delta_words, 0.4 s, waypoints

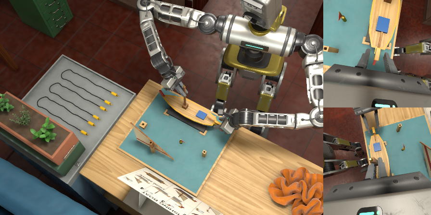R -14 1460 841, 48 82 -32, -55 0 -84, 7. L 145 1585 736, -48 83 30, 54 0 84, 40. Base. Camera 1681, -7 88 46, 100 8 0

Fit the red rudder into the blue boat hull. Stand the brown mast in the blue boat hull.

R down 10 tipaway 0 close 7 L up 1 tipaway 0 B499500500
